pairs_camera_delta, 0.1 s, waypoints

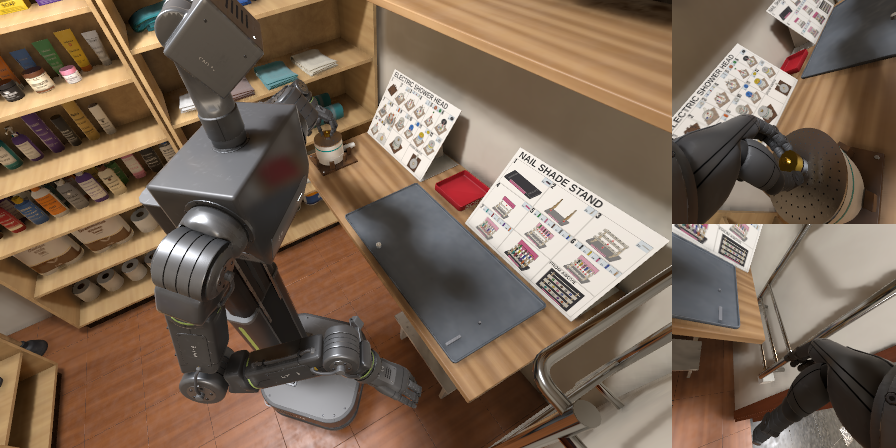R 126 351 723, 11 65 75, 96 14 -26, 81, tips 13 -10 103, 18 89 104, 3 90 105, -11 90 102, -24 88 86. L -37 -382 1365, 12 65 75, -98 -4 19, 26, tips 15 -19 105, 20 -58 105, 6 -58 105, -9 -35 48, -19 -34 43. Base. Camera 925, -11 -65 -75

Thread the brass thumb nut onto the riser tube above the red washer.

R: position x=+0 y=+0 z=+0 thumb thumb_x=+0 thumb_y=+0 thumb_z=+0 | L: position x=-1 y=+1 z=+1 rotation rx=-4.1 ry=-25.1 rz=-28.2 grip=+3 thumb thumb_x=-1 thumb_y=+1 thumb_z=+0 index index_x=+0 index_y=-2 index_z=+0 middle middle_x=+0 middle_y=-2 middle_z=+1 ring ring_x=+0 ring_y=+0 ring_z=+0 little little_x=+1 little_y=+0 little_z=+1 | base forward=+0 left=+0 turn_left=+0.0
